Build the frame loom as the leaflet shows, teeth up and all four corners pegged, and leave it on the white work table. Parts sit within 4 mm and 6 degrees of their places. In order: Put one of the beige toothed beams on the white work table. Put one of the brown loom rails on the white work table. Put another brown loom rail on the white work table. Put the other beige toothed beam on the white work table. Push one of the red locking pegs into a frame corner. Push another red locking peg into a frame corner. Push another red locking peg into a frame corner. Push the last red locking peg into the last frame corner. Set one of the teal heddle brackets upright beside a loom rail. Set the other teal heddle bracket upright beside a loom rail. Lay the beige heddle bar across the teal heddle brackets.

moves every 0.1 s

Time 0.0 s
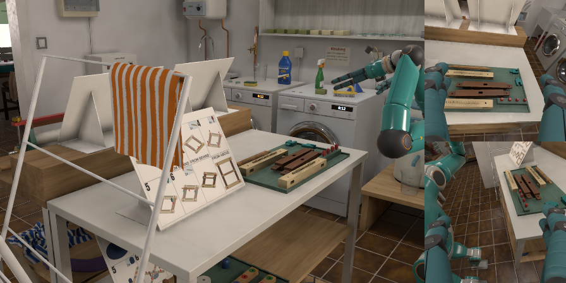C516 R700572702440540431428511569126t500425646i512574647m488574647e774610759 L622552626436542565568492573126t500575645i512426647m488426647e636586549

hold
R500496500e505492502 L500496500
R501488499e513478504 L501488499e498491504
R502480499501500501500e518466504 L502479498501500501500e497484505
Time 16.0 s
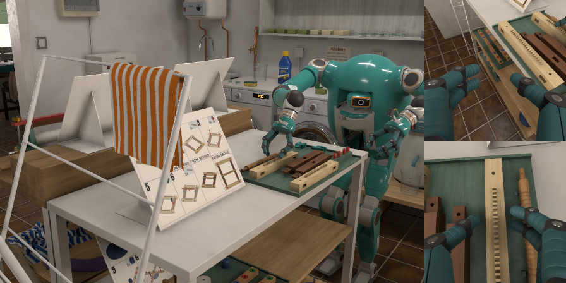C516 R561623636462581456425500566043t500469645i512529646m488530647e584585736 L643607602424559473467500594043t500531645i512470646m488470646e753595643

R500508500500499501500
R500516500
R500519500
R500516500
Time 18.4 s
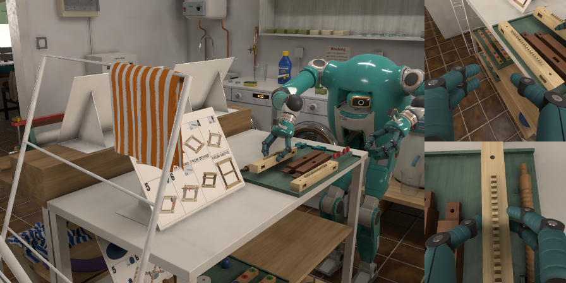C516 R560625638463581454422499562029t500477644i512523646m488523646e583588738 L643607602424559473467500594043t500531645i512470646m488470646e753595643

R477471535500480499500e460493544
R468481548500474500500e457499559
R466490552500470500500e464501562
R465498554500469500500e472501560
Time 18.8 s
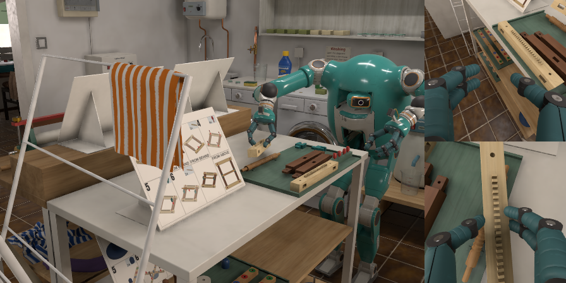C516 R547618658484581443404500527027t500478644i512520646m488524646e567587760 L643607602424559473467500594043t500531645i512470646m488470646e753595643

R464498554500468500500i500479492m500473489
R464501554500469499500
R465503552500470499500
R469510546500473500500
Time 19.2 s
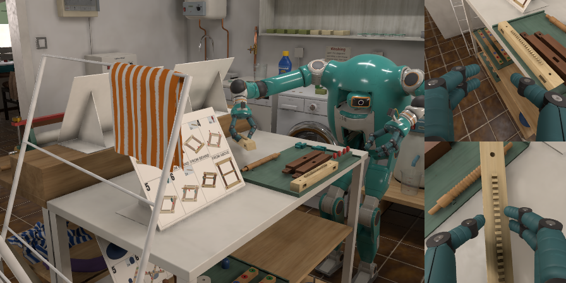C516 R534619680511580441402500482027t500478644i512520646m488524646e561586779 L643607602424559473467500594043t500531645i512470646m488470646e753595643

R474518538500477500500
R485526522500486500500
R495529507
R500525501
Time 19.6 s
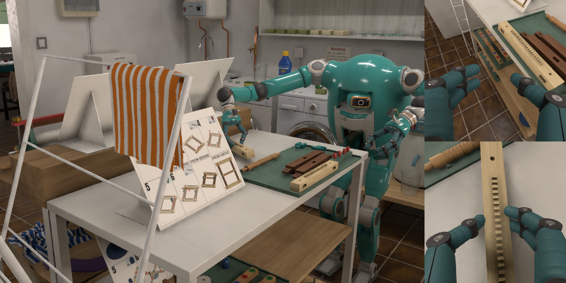C516 R529630688521580443406501466027t500478644i512521646m488524646e561589781 L643607602424559473467500594043t500531645i512470646m488470646e753595643

R500517500
R499508500
R500507501
hold
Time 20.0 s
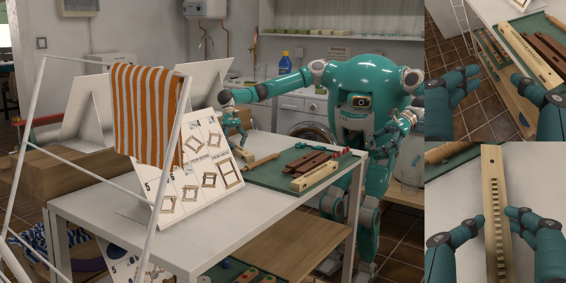C516 R529631688520579442406499466027t500478644i512521646m488524646e562590781 L643607602424559473467500594043t500531645i512470646m488470646e753595643

hold
R500506500502500499500t500522492i500483494m500479493 L489501507500497499500t500496500i500504500m500504500
R500505500t500508498i500494498m500493498 L478503516501494498500i500503500m500503500
R500506500t500499500i500501500m500501500 L466505525501491498500t500486497i500511498m500511498
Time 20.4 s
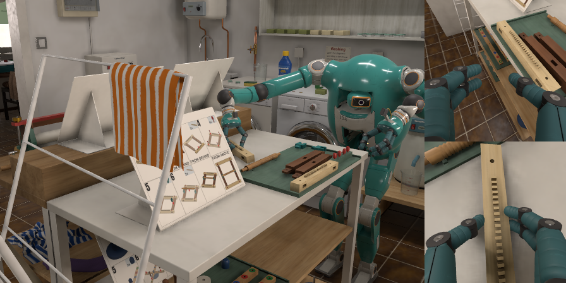C516 R529631688521580443406500466028t500477644i512520646m488525646e562590781 L637608606427561470461500592037t500527645i512473646m488473646e749596643

R500508500t500498500i500503500m500502500 L458506530501488497500t500497500i500502500m500502500
R500509500t500497499i500504500m500503500 L453505534501487497500t500487496i500510498m500510498e442517498
Rt500503499i500499500m500496499 L451505535501487497500t500505501i500497501m500497501
R500508501t500516495i500489497m500486496 L450507536502486497500
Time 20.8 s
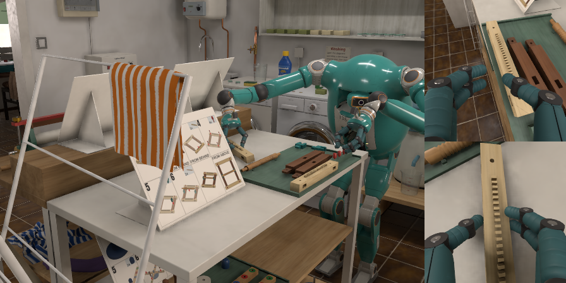C516 R529632688520579443406500466031t500475644i512521645m488525646e562590780 L617611621436564458445500583025t500521644i512478646m488478646e726602642

Rt500527490i500480494m500477493 L451506536502486497500
Rt500530487i500477492m500476492 L452507536502487497500e434498513
L453509534502487498500e440485511
Ri500476491 L458513530502488498500e450476509
